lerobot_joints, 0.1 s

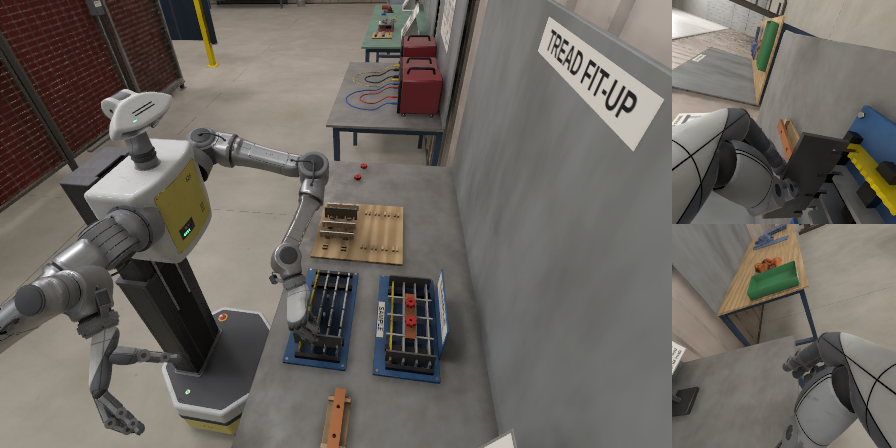R joints -46 74 79 140 -113 99 -39, 340 -532 314, 78 3 -62, -19 -94 -29, 104, tips 9 -10 133, 25 112 135, 7 113 135, -11 113 131. L joints 83 17 -96 102 18 -43 38, 564 -244 84, 58 -9 -81, 2 99 -10, 0, tips 17 -44 134, 18 -58 135, 7 -48 68, -11 -46 60. Torso joints 747. Base. Camera 730 -753 959, -14 74 -66, 99 17 -3
{"right_j1.pos": -45.9, "right_j2.pos": 74.4, "right_j3.pos": 78.6, "right_j4.pos": 139.8, "right_j5.pos": -113.2, "right_j6.pos": 98.9, "right_j7.pos": -39.1, "right_grip.pos": 100, "right_thumb_x.pos": 8.8, "right_thumb_y.pos": -10.0, "right_thumb_z.pos": 133.1, "right_index_x.pos": 24.9, "right_index_y.pos": 112.2, "right_index_z.pos": 134.9, "right_middle_x.pos": 6.5, "right_middle_y.pos": 112.7, "right_middle_z.pos": 135.3, "right_ring_x.pos": -11.4, "right_ring_y.pos": 113.1, "right_ring_z.pos": 131.4, "left_j1.pos": 82.9, "left_j2.pos": 17.1, "left_j3.pos": -96.1, "left_j4.pos": 101.5, "left_j5.pos": 18.0, "left_j6.pos": -43.3, "left_j7.pos": 38.1, "left_grip.pos": 0, "left_thumb_x.pos": 17.4, "left_thumb_y.pos": -43.6, "left_thumb_z.pos": 133.7, "left_index_x.pos": 18.1, "left_index_y.pos": -58.1, "left_index_z.pos": 135.2, "left_middle_x.pos": 6.7, "left_middle_y.pos": -48.5, "left_middle_z.pos": 67.6, "left_ring_x.pos": -10.9, "left_ring_y.pos": -46.4, "left_ring_z.pos": 60.1, "t1.pos": 746.7, "forward.pos": 0.0, "left.pos": 0.0, "turn_left.pos": 0.0}

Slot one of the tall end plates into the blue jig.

{"right_j1.pos": -46.0, "right_j2.pos": 74.3, "right_j3.pos": 78.7, "right_j4.pos": 139.8, "right_j5.pos": -113.2, "right_j6.pos": 98.9, "right_j7.pos": -39.1, "right_grip.pos": 100, "right_thumb_x.pos": 8.8, "right_thumb_y.pos": -9.9, "right_thumb_z.pos": 133.1, "right_index_x.pos": 24.9, "right_index_y.pos": 112.2, "right_index_z.pos": 134.9, "right_middle_x.pos": 6.5, "right_middle_y.pos": 112.7, "right_middle_z.pos": 135.4, "right_ring_x.pos": -11.4, "right_ring_y.pos": 113.0, "right_ring_z.pos": 131.4, "left_j1.pos": 82.3, "left_j2.pos": 16.9, "left_j3.pos": -96.3, "left_j4.pos": 101.1, "left_j5.pos": 17.4, "left_j6.pos": -43.1, "left_j7.pos": 37.9, "left_grip.pos": 0, "left_thumb_x.pos": 21.4, "left_thumb_y.pos": -74.6, "left_thumb_z.pos": 118.7, "left_index_x.pos": 23.9, "left_index_y.pos": -27.1, "left_index_z.pos": 118.1, "left_middle_x.pos": 6.7, "left_middle_y.pos": -48.5, "left_middle_z.pos": 67.4, "left_ring_x.pos": -10.8, "left_ring_y.pos": -45.9, "left_ring_z.pos": 60.3, "t1.pos": 746.8, "forward.pos": 0.0, "left.pos": 0.0, "turn_left.pos": 0.0}
